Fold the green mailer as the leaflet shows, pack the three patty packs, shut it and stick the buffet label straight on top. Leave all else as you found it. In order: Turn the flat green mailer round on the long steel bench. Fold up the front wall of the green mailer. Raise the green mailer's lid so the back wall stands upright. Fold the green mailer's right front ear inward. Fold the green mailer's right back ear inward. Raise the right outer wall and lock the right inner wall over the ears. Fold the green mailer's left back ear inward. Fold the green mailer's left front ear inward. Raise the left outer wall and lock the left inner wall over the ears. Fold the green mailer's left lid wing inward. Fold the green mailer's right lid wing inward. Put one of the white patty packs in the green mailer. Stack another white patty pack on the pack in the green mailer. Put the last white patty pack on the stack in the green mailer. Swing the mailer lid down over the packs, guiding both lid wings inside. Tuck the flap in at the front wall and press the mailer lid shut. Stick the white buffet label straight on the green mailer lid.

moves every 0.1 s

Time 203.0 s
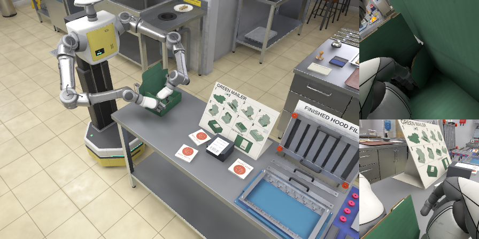C543 R468795590537583542588483456028t515520623i516582623m507547580r489543571e339761571 L468811616490599504574505567104t509510633i525390635m506387637r488388632e488741710

R484509479504500498500 Li500504501r500502500
R482513476505500497500 Lt501494502i500504501m498498500r500501500
R483518477505500497500e483493495 Lt501493502i500503501
R485521479506499497500t500499500e487491495 Li500503501
R487526482507499497500t500498500e492490495 Lr499501501
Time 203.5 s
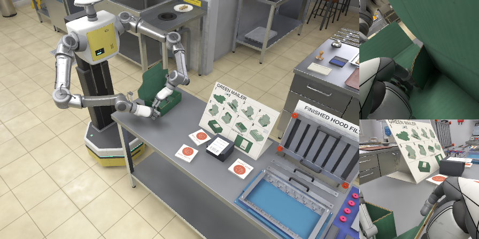C543 R460801580540577549588483455028t515521623i516582623m507547580r489543571e330758569 L468811616490599504574504567103t509511633i525394637m506388635r489388631e488740709

R490526485507499496500e498489495 Lt501492502
R494517491t500499499e500492497 Lr499501501
R498507496502500499500e501496499 Lm498497500
hold
Lt501491502i499501500
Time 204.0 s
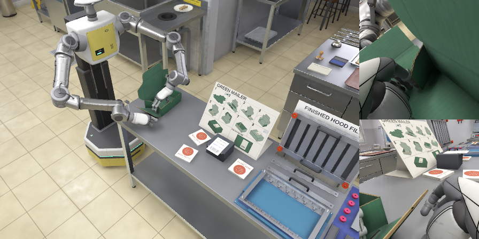C543 R457808576543572555587483455029t515519622i516582623m507547580r489543571e329755567 L468811616491599505574504567103t509511633i525396637m506388635r489386631e488740709

R500500500 L499514502503500501500i499500500m498497501
L501509503498499506500
L503503504493499512500t501490503r500503500
L505499507489499516500t501489503i501496499m501500500r500502500
L505497508486500518500t501491502i501493498m502502499
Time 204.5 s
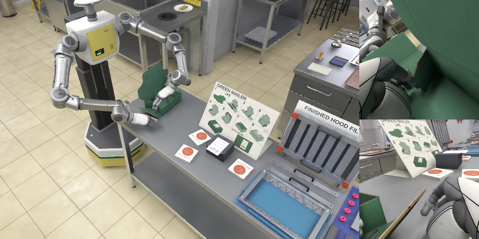C543 R457808576543572555587483455029t515519622i516582623m507547580r489543571e328755567 L468810616483598499573513567104t509511633i524395637m504385636r488388632e489745714

L505497509485500518500i501493498r500499500
L505498508484500519500i501495499m501501500
L504499508484500519500t501495501r500499500
L503498508485500518500t501495502i500505501m500503500
L500493505491500511500t501495501i500509501m500506500
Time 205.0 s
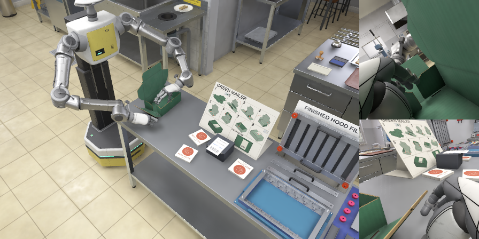C543 R458808576542572555588483455029t515519622i516582623m507547580r489543571e328755567 L471804619456586475564550559100t510504634i525388635m507388635r488387632e487758723

L498487502498499504500t501494500i500511501m500509500
L499488501502499499500t501493499i500510500m500510500
L501495504503499496500t501494499i500510500m500511500
L503501505504499495500t501493499i500510499m500511500
L504502505504499495500t501492500i500510500m500511500
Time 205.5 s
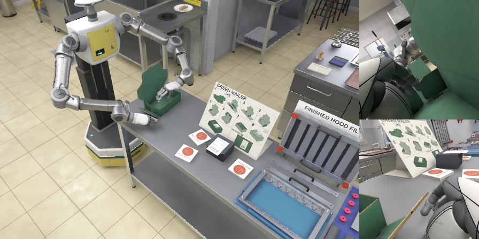C543 R457808576542572555588483455029t515519622i516582623m507547580r489543571e328755567 L472801620458588476564547561073t511494634i525406636m506403635r488387632e488755726

L503503505505499495500t502490500i500510500m500511500
L503503505505499494500t502489500i500510500m500511500
L504503505505499494500t502491500i500505500m500511500
L503503505504499494500t501492500i500505500m500505500
L503502505504499494500t500499500i500504500m500504500
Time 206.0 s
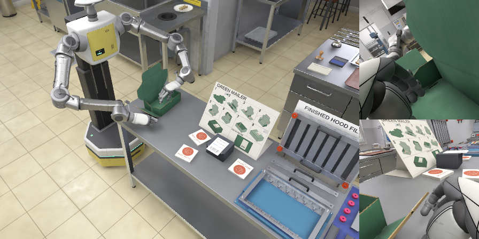C543 R458808576542572555588483455029t515519622i516582623m507547580r489543571e328755567 L474803623467593483567536565046t513481634i525418636m506419635r488387632e491750726

L503502505505499495500t500499500
L503503504505498495500m500501500
L502503503504498495500t500492499i500505499m500502499r500501500
L501504503504499495500t500499500i500500499m500501500r500503500
L501503503504499495500i500501500r500506500
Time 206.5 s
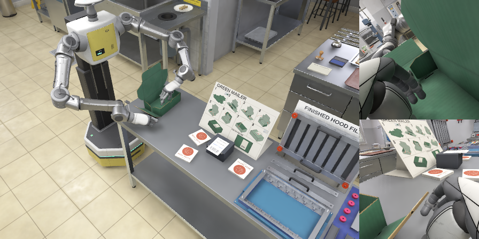C543 R458808576542572555588483455029t515519622i516582623m507547580r489543571e328755567 L476805625477597491568523570036t514475634i525424635m506422635r488388632e492745726

L501503503505499495500t500502501i500497501m500499501r500527500
L501502503505499495500m500499500r500524501
L501503502504499495500i500499500r500518500
L502502502504498495500r500510499
L501503503504498495500r500507499
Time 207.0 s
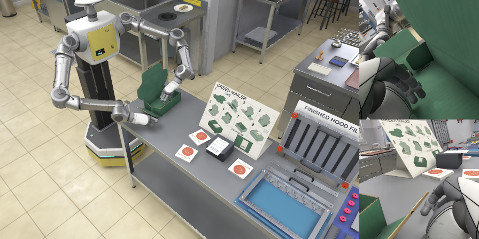C543 R458808576542572555588483455029t515519622i516582623m507547580r489543571e328755567 L478807626484599497568513572040t514477635i525422635m506421635r489415632e493740725

L501502503504499495500
L501503503504499496500
L501505503503499497500
L501508502502500498500
L500511502
